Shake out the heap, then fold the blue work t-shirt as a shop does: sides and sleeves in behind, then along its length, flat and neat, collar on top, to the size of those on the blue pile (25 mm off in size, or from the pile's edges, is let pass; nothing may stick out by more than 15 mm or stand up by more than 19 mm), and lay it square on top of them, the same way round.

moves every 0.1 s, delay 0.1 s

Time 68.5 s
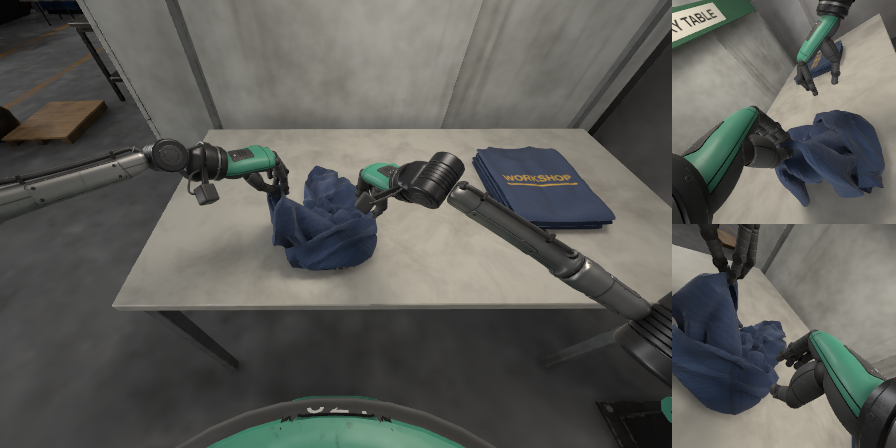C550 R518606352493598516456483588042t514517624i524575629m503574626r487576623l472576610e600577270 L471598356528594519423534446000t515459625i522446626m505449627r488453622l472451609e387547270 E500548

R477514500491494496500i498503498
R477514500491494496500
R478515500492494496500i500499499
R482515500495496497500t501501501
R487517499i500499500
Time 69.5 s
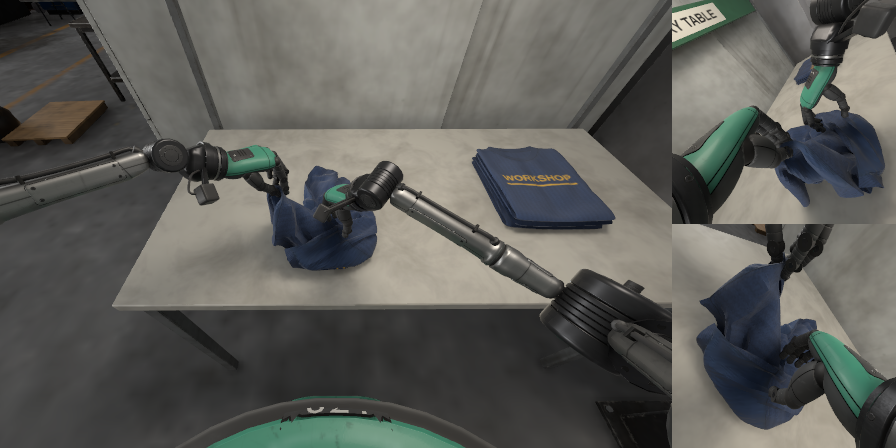C550 R502622351500600500446500584048t515516624i521578626m504578625r487578622l472581609e583581280 L471598356528594519423535446000t515459625i522446626m505449627r488453622l472451609e387547270 E500548

R500518500
R500518500
R500517499
R500510499
hold
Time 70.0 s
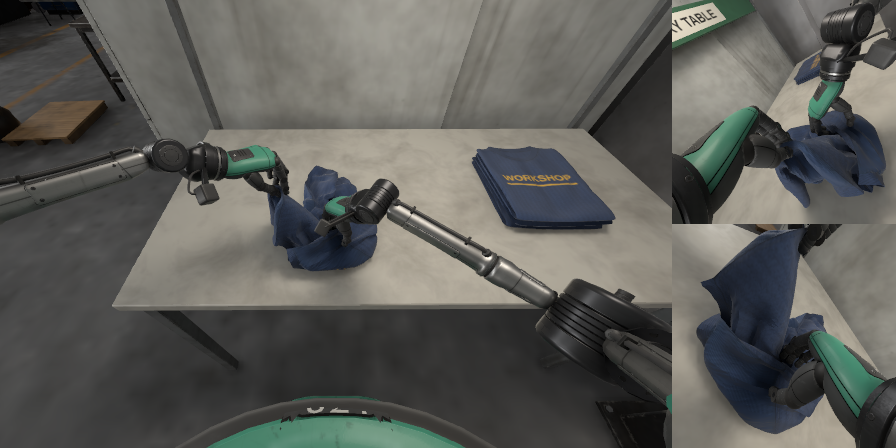C550 R502631351500600500446500584048t515516624i521578626m504578625r487578622l472581609e582584277 L471598356528594519423534446000t515459625i522446626m505449627r488453622l472451609e387547270 E500548

hold
R500500500
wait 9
R500501500t500505500i500494500m500495500r500494500l500496500
R500502500e501498502
R500502500i500494500m500495500r500494500l500496500
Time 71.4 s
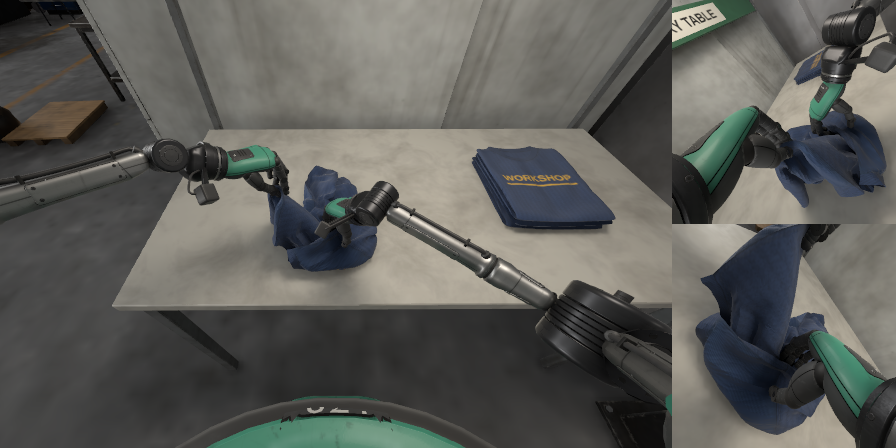C550 R502632351500600500446500584043t515518624i521575626m504576625r487575622l472578609e582584277 L471598356529594519423535446000t515459625i522446626m505449627r488453622l472451609e387547270 E500548

Rt500504500i500494500m500495500r500494500l500496500
Ri500494500m500495500r500494500l500496500
Rt500504500i500493500m500495500r500494500l500495500
Rt500504500i500493500m500495500r500494500l500495500
Rt500504500i500493500m500495500r500494500l500495500
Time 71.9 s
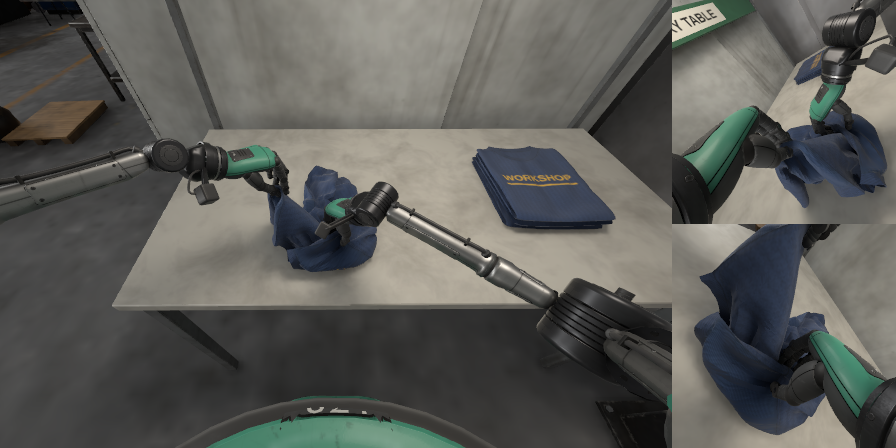C550 R502632351500600500446500584029t515523624i521565626m504568625r487566622l472572609e582583278 L471598356529594519423535446000t515459625i522446626m505449627r488453622l472451609e387547270 E500548

Rt500504500i500493500m500495500r500494499l500495500
Rt499504500i500493500m500495500r500494499l500494500
Rt499505500i500493499m500495500r500494500l501494500
Rt500505500i500493499m500495500r500495500l501494500
Rt500505500i500493499m500494500r500495500l500494500
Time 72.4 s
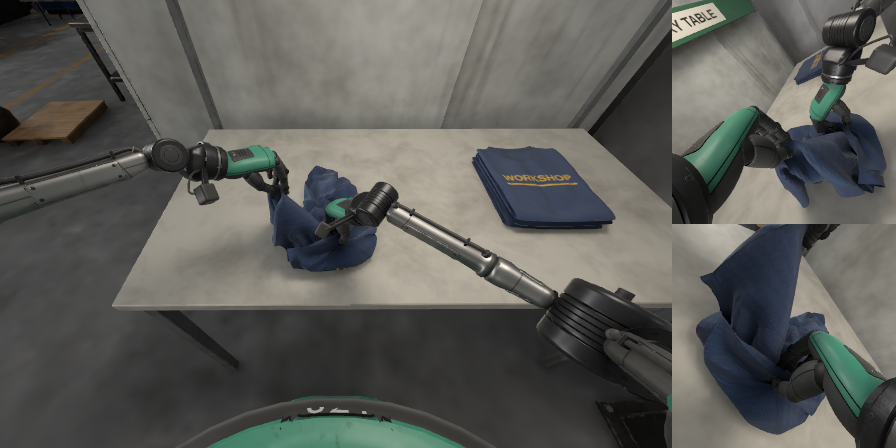C550 R502632351500600500446500584013t515529624i521555626m504560626r487556622l472563609e582583278 L471598356528594519423535446000t515459625i522446626m505449627r488453622l472451609e387547270 E500548

Rt500505500m500494500r500495500l500495500
Rt500505500i500495499m500494500r500495500l500494500
Rt500506500m500494500r500495500l500494500
Rt500507499m500494499r500496500l500494500
Rt500508499i499497499m500494499l500494500
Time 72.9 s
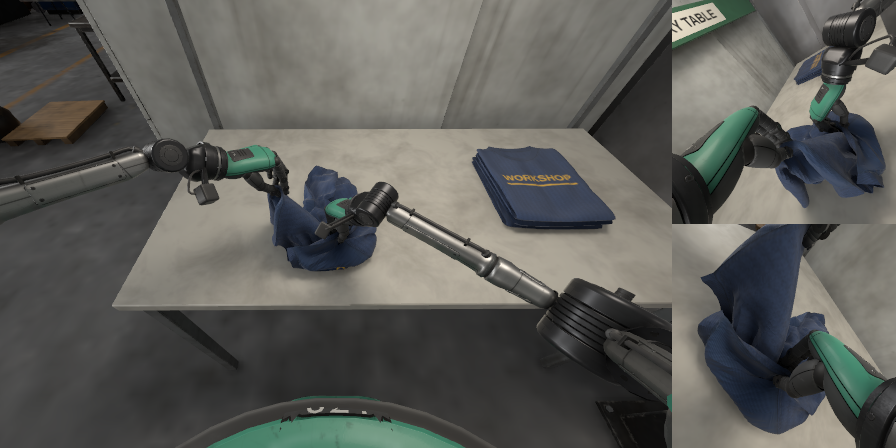C550 R502632351500600500446500584001t515534625i522550625m504551626r487549622l472554610e582583278 L471598356528594519423535446000t515459625i522446626m505449627r488453622l472451609e387547270 E500548

Rt500505499i499498499m500498499
Rt502517494i498491496m500496498
Rt504531486i498483492m501492495
Rt506540479i497477489m501489494
Rt506539479
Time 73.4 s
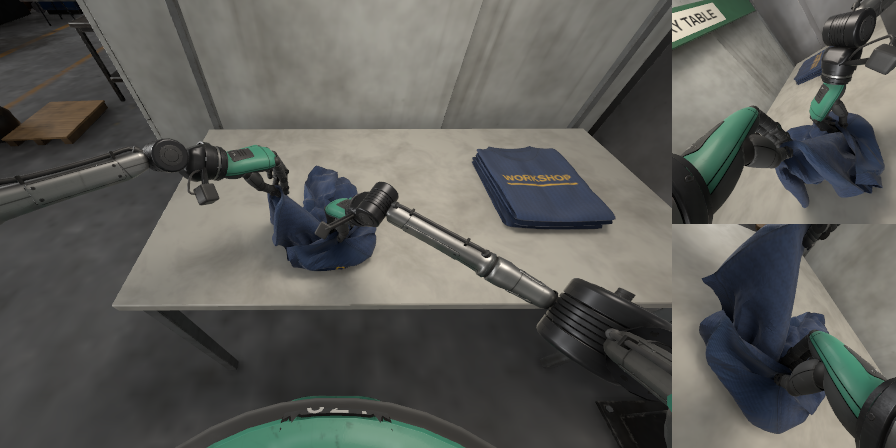C550 R502632351500600500446500584000t514537625i520551626m504549625r487547622l472549610e582583278 L471598356529594519423535446000t515459625i522446626m505449627r488453622l472451609e387547270 E500548

hold
hold
hold
R504486499501501501500
R509472499502502502500
R512464499503503502500
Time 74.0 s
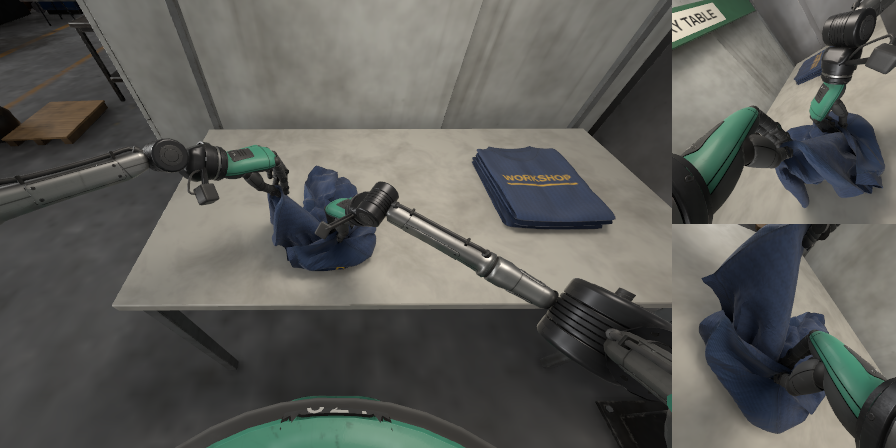C550 R503631351500600500447499585000t515537625i522551626m508549626r487547622l472549610e583583277 L471598356529594519423535446000t515459625i522446626m505449627r488453622l472451609e387547270 E500548

R513465499503503502500
R516467499505506503500
R522469499508510503500
R525471499509512503500
R526471499509513504500 L500500499500499501500
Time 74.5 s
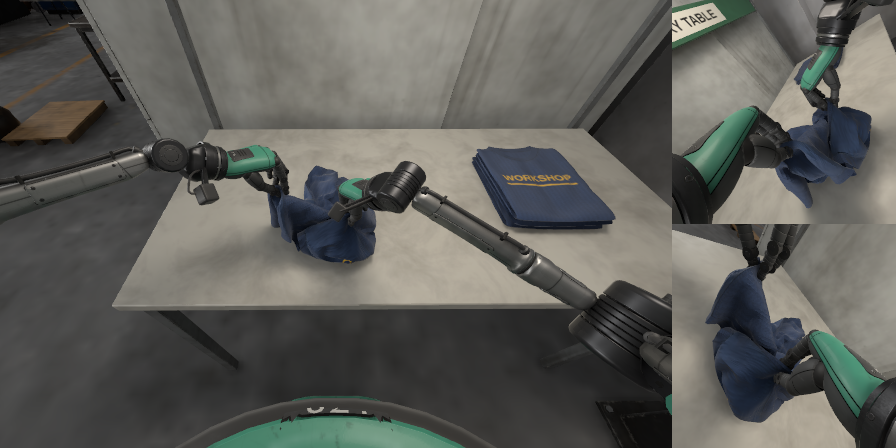C550 R510614351495599509455490589000t515537625i522551626m508549626r487547622l472549610e592581274 L471598356529594519423535446000t515459625i522446626m505449627r488453622l472451609e387547270 E500548

R525471499509513504500
R523473499508512503500 L500499500
R515482500506507502500
hold
R501499500
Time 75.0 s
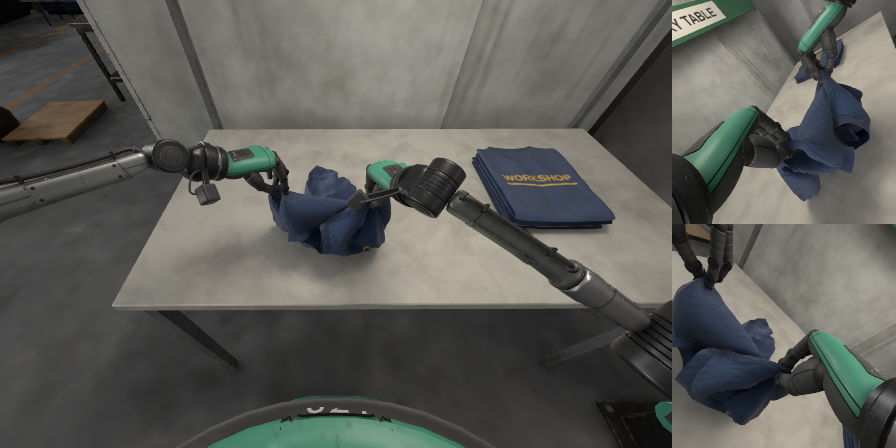C550 R521601351493597524474474593000t515537625i522551626m508549626r487547622l472549610e600580268 L471598356528594520423534445000t515459625i522446626m505449627r488453622l472451609e387547270 E500548

hold
hold
hold
hold
hold
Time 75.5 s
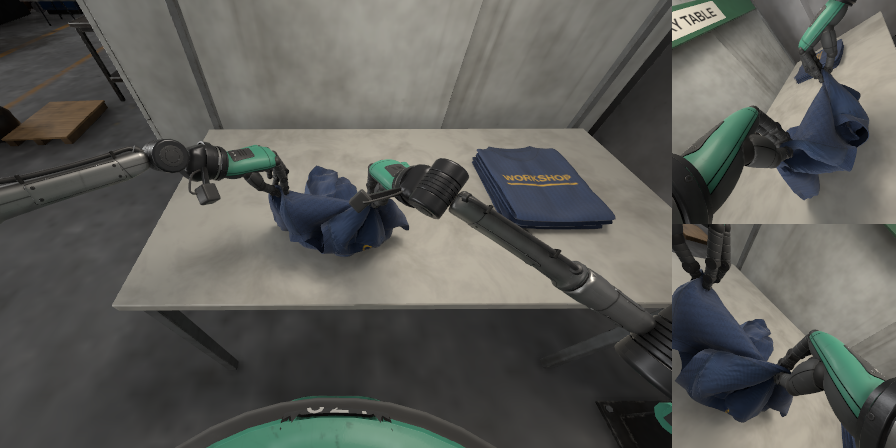C550 R522601351493597525474474593000t515537625i522551626m508549626r487547622l472549610e600580268 L471598356528594520423534445000t515459625i522446626m505449627r488453622l472451609e387547270 E500548

hold
hold
hold
hold
hold
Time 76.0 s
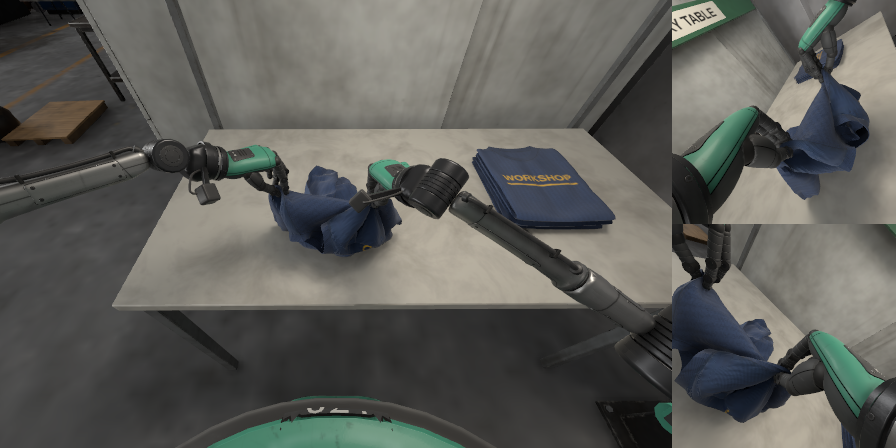C550 R522601351493597525474474593000t515537625i522551626m508549626r487547622l472549610e600580268 L471598356528594520423534445000t515459625i522446626m505449627r488453622l472451609e387547270 E500548

R502478501504501501500e505493503 L498479499503496497500
R503457501508501502500e508488505 L497459498505492495500
R505443501510500502500 L497445497507490494500
R505445500510500502500 L498446496507490494500
R506445502510500503500 L497446497507490494500
